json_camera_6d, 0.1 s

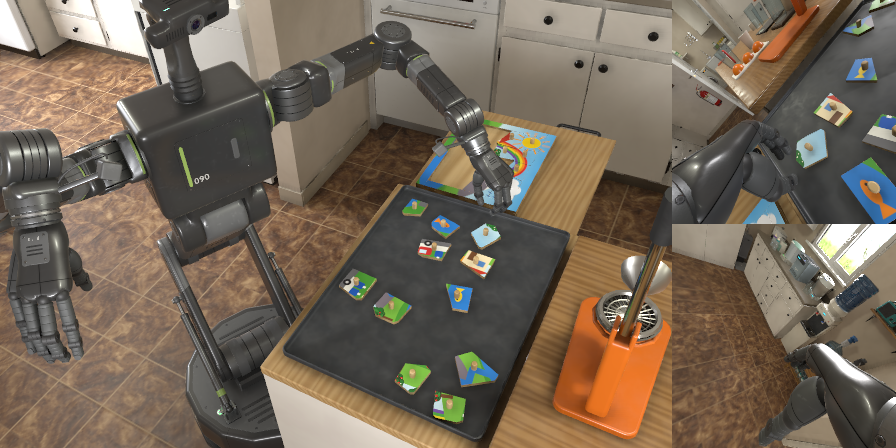R -347 125 851, 8 73 68, 14 67 -73, 96, tips 15 -12 123, 21 106 124, 4 106 125, -13 107 122, -28 104 102. L 367 -46 1518, 8 72 69, -64 -49 59, 27, tips 15 -26 124, 24 -68 126, 7 -68 126, -10 -40 66, -21 -39 59. Base. Camera 1102, -8 -73 -68
{"right": {"position": [-0.347, 0.125, 0.851], "rotation": [0.987, -0.155, 0.045, 0.139, 0.670, -0.729], "gripper": 0.096, "thumb": [0.015, -0.012, 0.123], "index": [0.021, 0.106, 0.124], "middle": [0.004, 0.106, 0.125], "ring": [-0.013, 0.107, 0.122], "little": [-0.028, 0.104, 0.102]}, "left": {"position": [0.367, -0.046, 1.518], "rotation": [-0.760, 0.490, -0.426, -0.644, -0.487, 0.590], "gripper": 0.027, "thumb": [0.015, -0.026, 0.124], "index": [0.024, -0.068, 0.126], "middle": [0.007, -0.068, 0.126], "ring": [-0.010, -0.040, 0.066], "little": [-0.021, -0.039, 0.059]}, "base": [0.000, 0.000, 0.000]}

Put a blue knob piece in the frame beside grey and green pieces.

{"right": {"position": [-0.347, 0.125, 0.851], "rotation": [0.987, -0.155, 0.045, 0.139, 0.671, -0.728], "gripper": 0.096, "thumb": [0.015, -0.012, 0.123], "index": [0.021, 0.106, 0.124], "middle": [0.004, 0.106, 0.125], "ring": [-0.013, 0.107, 0.122], "little": [-0.028, 0.104, 0.102]}, "left": {"position": [0.358, -0.015, 1.498], "rotation": [-0.796, 0.462, -0.392, -0.600, -0.514, 0.613], "gripper": 0.027, "thumb": [0.015, -0.025, 0.125], "index": [0.024, -0.068, 0.126], "middle": [0.006, -0.068, 0.125], "ring": [-0.010, -0.040, 0.066], "little": [-0.021, -0.039, 0.059]}, "base": [0.000, 0.000, 0.000]}
